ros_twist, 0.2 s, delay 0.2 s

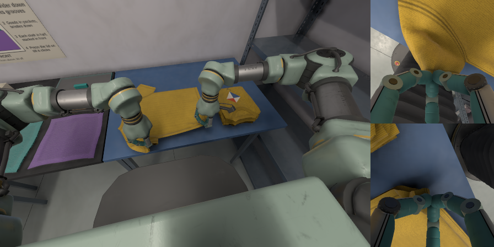R 429 -176 47, -6 0 -100, -51 86 3, 0, tips 0 -8 143, 5 3 142, -6 6 143. L 369 90 70, -5 0 -100, 88 -47 -5, 0, tips 0 9 143, 6 -4 143, -4 -3 142. Base. Head -12 54. Camera 97 -15 549, 57 -12 -82, -20 -98 0

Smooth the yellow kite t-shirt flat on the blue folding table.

right_twist: {linear: {x: 0.021, y: -0.002, z: 0.009}, angular: {x: 0.00, y: 0.11, z: 0.00}}
right_gripper: {position: 0.016}
right_thumb: {thumb_x: 0.000, thumb_y: 0.000, thumb_z: 0.000}
right_index: {index_x: 0.000, index_y: 0.000, index_z: 0.000}
right_middle: {middle_x: 0.000, middle_y: 0.000, middle_z: 0.000}
left_twist: {linear: {x: 0.058, y: 0.006, z: 0.043}, angular: {x: -0.01, y: 0.11, z: 0.00}}
left_gripper: {position: 0.017}
left_thumb: {thumb_x: 0.000, thumb_y: 0.000, thumb_z: 0.000}
left_index: {index_x: 0.000, index_y: 0.000, index_z: 0.000}
left_middle: {middle_x: 0.000, middle_y: 0.000, middle_z: 0.000}
cmd_vel: {linear: {x: 0.000, y: 0.000}, angular: {z: 0.00}}
head: {pan: 0.00, tilt: 0.00}
